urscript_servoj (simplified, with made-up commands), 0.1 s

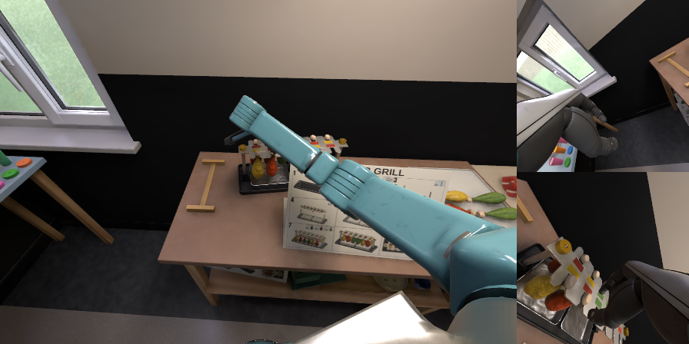R joints 59 12 -41 69 -6 -98 37, 615 -263 198, -14 -42 -90, 92 -39 4, 19, tips 16 23 124, 16 72 125, 6 43 74. L joints 124 75 -113 112 76 -63 40, 489 372 334, 0 0 -100, -100 0 0, 20, tips 15 -22 124, 15 -71 126, 6 -43 74. Torso joints 391. Base. Head -20 46. Camera 118 -27 629, 66 -24 -71, -34 -94 0
right: servoj([1.0226, 0.2134, -0.7233, 1.1957, -0.0981, -1.7129, 0.6502])
right: rq_move(203)
right: set_thumb([0.016, 0.023, 0.124])
right: set_index([0.016, 0.072, 0.125])
right: set_middle([0.006, 0.043, 0.074])
left: servoj([2.1578, 1.3077, -1.9775, 1.9476, 1.3218, -1.0919, 0.7056])
left: rq_move(201)
left: set_thumb([0.015, -0.022, 0.124])
left: set_index([0.015, -0.071, 0.126])
left: set_middle([0.006, -0.043, 0.074])
set_torso([0.391])
set_base([0.000, 0.000, 0.0000])
set_head([-0.3449, 0.7959])

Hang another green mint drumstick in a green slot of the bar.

right: servoj([1.0174, 0.3144, -0.7021, 1.3250, -0.0200, -1.7441, 0.5820])
right: rq_move(204)
right: set_index([0.016, 0.071, 0.125])
left: servoj([2.1571, 1.3074, -1.9781, 1.9489, 1.3202, -1.0915, 0.7075])
left: rq_move(200)
set_base([0.000, 0.000, -0.0001])
set_head([-0.3427, 0.7958])
